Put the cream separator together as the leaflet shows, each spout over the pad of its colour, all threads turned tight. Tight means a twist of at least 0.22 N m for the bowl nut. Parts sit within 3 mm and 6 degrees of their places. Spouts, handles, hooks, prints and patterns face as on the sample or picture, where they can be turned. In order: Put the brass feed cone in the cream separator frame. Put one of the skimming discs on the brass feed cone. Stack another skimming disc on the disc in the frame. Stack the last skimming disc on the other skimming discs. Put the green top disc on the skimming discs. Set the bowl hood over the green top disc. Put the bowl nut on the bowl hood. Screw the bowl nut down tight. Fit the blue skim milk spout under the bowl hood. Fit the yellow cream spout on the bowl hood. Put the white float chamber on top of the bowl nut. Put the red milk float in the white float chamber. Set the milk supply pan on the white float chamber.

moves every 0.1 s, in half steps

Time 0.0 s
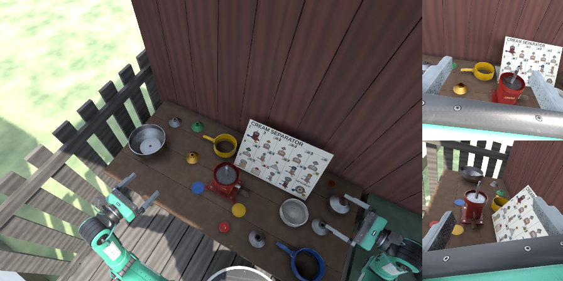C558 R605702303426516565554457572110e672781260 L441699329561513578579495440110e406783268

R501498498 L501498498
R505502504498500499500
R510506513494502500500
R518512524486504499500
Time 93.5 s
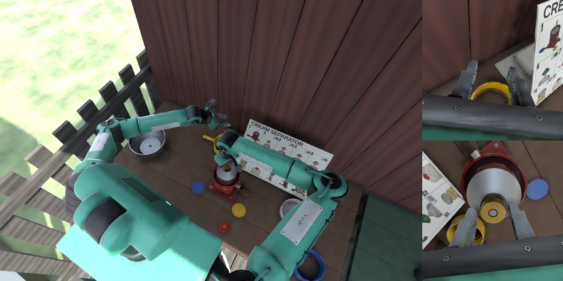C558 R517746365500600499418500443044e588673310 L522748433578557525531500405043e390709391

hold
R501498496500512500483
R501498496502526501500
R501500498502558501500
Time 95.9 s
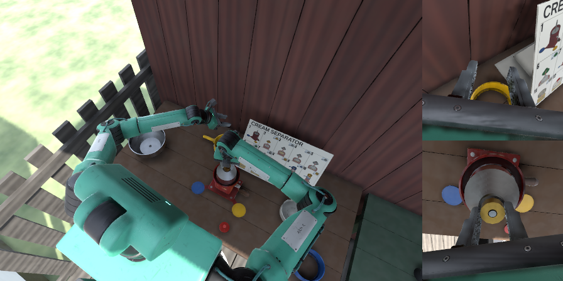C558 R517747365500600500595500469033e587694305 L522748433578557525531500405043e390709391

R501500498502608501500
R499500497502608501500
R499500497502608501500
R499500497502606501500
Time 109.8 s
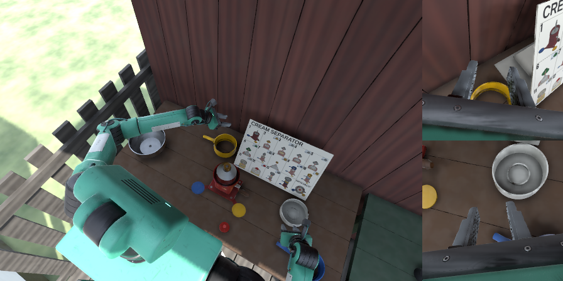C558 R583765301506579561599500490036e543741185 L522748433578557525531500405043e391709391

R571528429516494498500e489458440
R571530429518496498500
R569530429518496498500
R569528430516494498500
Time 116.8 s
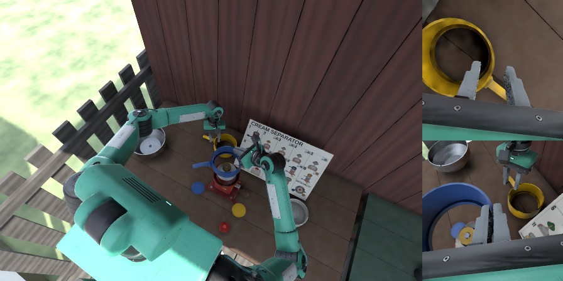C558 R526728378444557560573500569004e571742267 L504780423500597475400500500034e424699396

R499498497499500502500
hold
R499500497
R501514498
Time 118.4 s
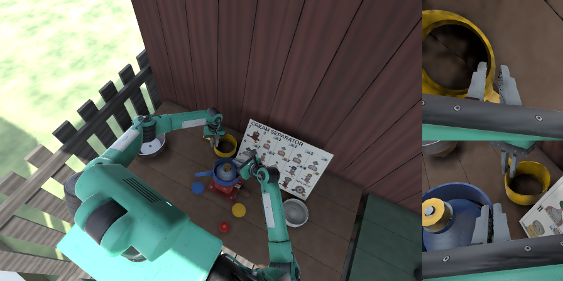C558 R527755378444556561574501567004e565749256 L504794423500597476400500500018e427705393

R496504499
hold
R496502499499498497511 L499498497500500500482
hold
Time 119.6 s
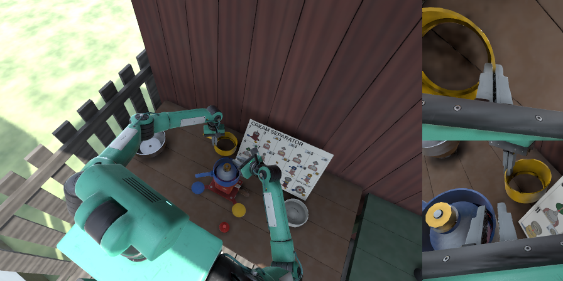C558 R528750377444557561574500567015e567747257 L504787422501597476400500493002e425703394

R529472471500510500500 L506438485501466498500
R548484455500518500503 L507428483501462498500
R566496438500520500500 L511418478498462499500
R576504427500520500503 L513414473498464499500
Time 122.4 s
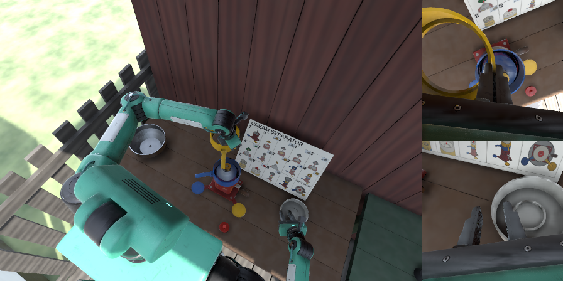C558 R586784324499558582600500501030e555741193 L524721377521597512550500413002e424679402

L518518443502464501500
L519520441500462500500
L519524441500462500500
L518526443500466500500
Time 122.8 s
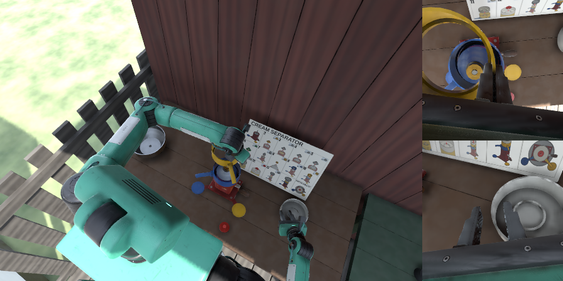C558 R586784324499558582600500501030e555741193 L529726364516597518572501431002e437683399

L515522452501472498500
L510516463500478500500
L505510476500486500500
L501504487500494500500
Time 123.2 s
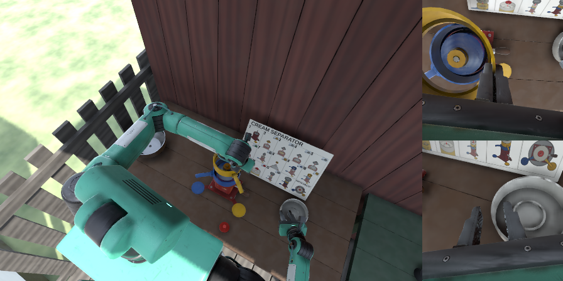C558 R586784324499558582600500501030e555741193 L531730357514597520581500442002e445686395

L498500495500498500500
hold
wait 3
L496498500
L495498502
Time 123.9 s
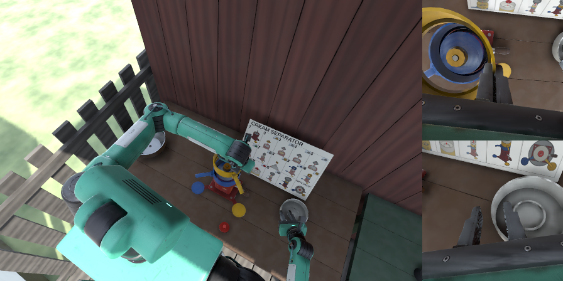C558 R586784324499558582600500501030e555741193 L531730357514597520582500442002e445687395

hold
hold
hold
R496512509501502498492 L497514501500492500500
R493526517501502498491 L499532504500488500500
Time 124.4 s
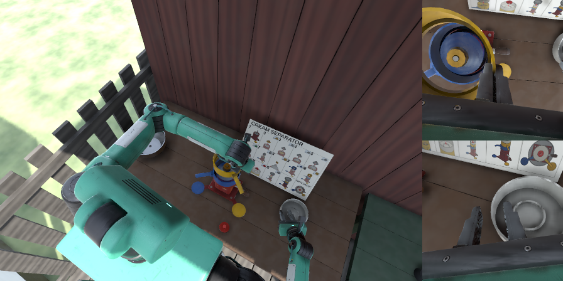C558 R586784324499558582600500501030e554742194 L531730357514597520582500443002e445688395

R493530519 L498544506498490499500
R496526516 L497546503498492499500
R497524514 L497542501
R497522512 L496534499
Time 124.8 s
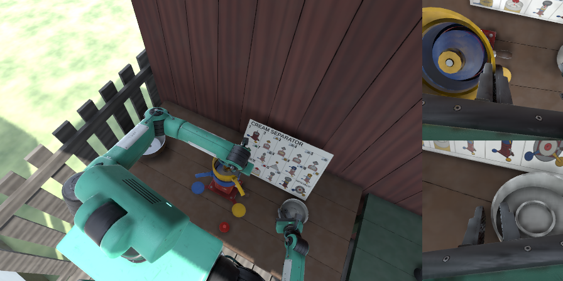C558 R585792329500558582600500500021e553745198 L531741358512597520586499449002e444693393

R497522512 L496524499
R496518511 L496516499
R498510506 L498508499
hold
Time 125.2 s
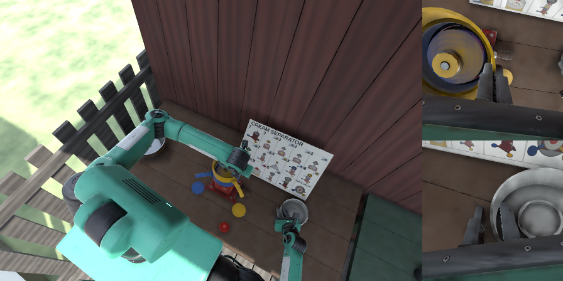C558 R585796331500557582600500500021e553746201 L531745358512597520586500449002e443695393

L498500499500500500500
hold
R498498499500500500479 L496502499500500500512
hold
hold
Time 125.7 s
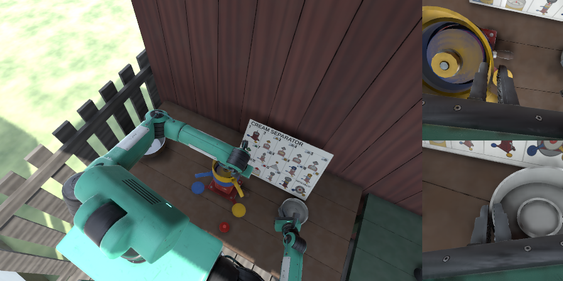C558 R585796331500557582600500500006e553746201 L531746358512597520586500449014e443695393

hold
L498496499
hold
hold
hold
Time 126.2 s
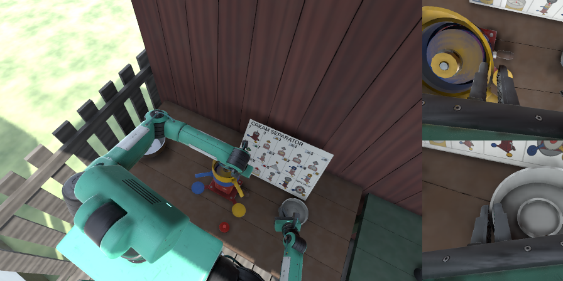C558 R585796331500558582600500500006e553746201 L531746358512597520586500449014e443695393

L501498498
L503498497
L503498497
L501498496
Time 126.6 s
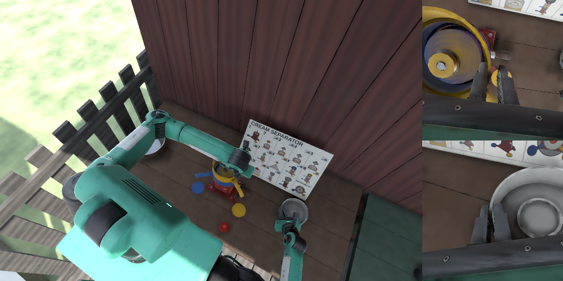C558 R585796331500558582600500500006e553746201 L532746358512597520586500449014e444695392

hold
hold
hold
R498482499 L496484499500500500508
R496462499 L497468497
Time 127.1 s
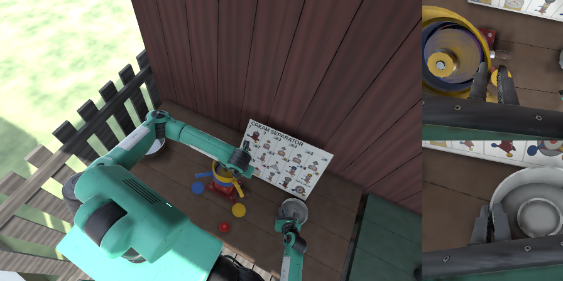C558 R585795331500558582600500500006e553746201 L532745357512597520586500449017e445695392

R487434501501492498500 L495456496
R476412506501482498500 L492452499501500498500
R468398509502480501500 L486452514506504496500
R463392511502482501500 L477458532511510494500
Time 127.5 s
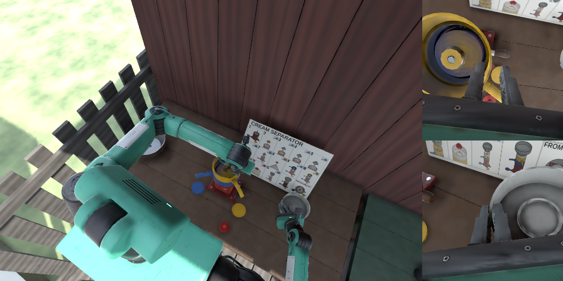C558 R581778332492557582600500510006e559742199 L531735358513597521585500448022e444690394

R461390512501480498500 L462462558514514491500
R459390512501478498500 L454462578515518489500
R459392512500478500500 L448468587518520488500e401464532
R459392512500478500500 L449474590519520486500
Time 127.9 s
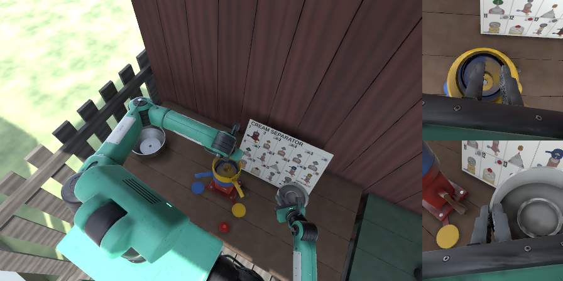C558 R572754335480558579597500525006e570737201 L523727374525592530578500437022e427683401

R454394512502478501500 L449482590519518486500
R449396514502478501500e542488547 L448486587517518483500
R442402516501478498500 L450496581518520481500
R432408518501474498500 L454506577518522481500
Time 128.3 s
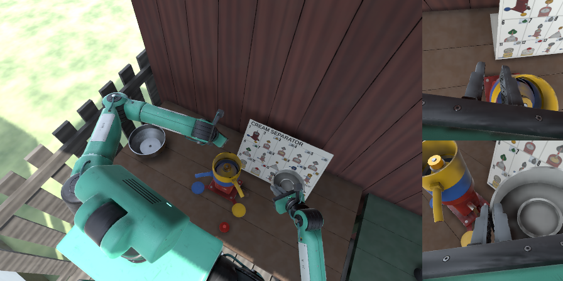C558 R562732338467557575592500540006e580733210 L512725393541583537568500427022e402681403

R420422522502470501500 L457518575516524481500
R412440525502468501500 L459530576517522479500
R405466527500468500500 L458544574515520478500e404514470
R398490528500470500500 L457552569513520479500
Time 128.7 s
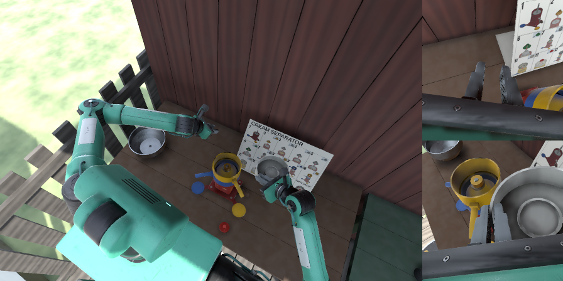C558 R543720343451557565580500560006e586734229 L504732410559571538555500416022e379683397

R394506529502472501500 L461554566512518481500
R393516531502474501500e465534583 L464556559511516483500
R396522530501476498500e458534578 L471548546508514486500
R401524527501480498500 L478538534504510489500
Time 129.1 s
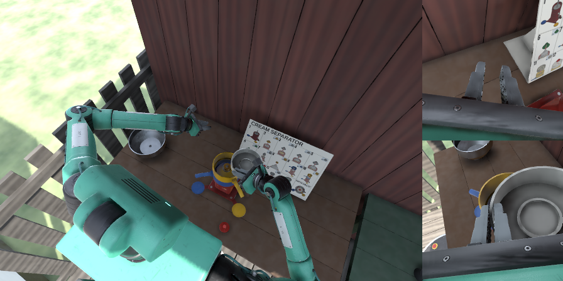C558 R520723351438557554566500575006e579740246 L496744423572560535544500410022e367687392

R418524523500484500500 L488524519503506493500
R435520517500486500500 L494512509
R460514510502492501500 L499502502
R480506503502496501500
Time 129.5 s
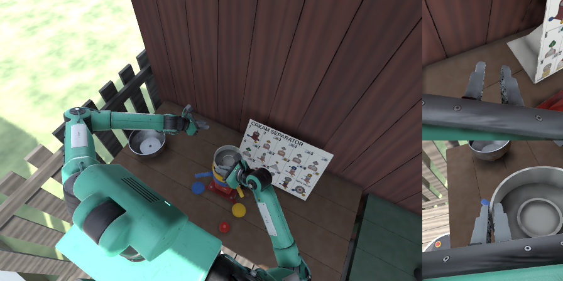C558 R505728355433557548558500581006e573744256 L494748427575557534541500409022e366688391

R492502499
hold
hold
hold
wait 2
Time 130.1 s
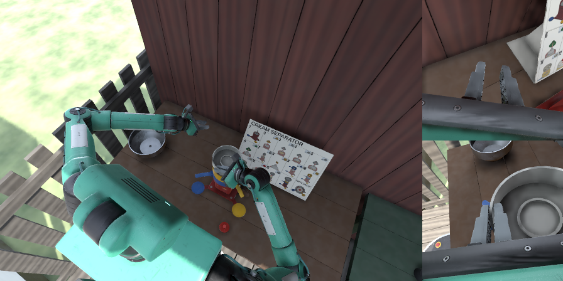C558 R504729356433557547558500582006e572744256 L494748427575557534541500409022e366688391

R502498494 L502498494
hold
L501498496
R501498498
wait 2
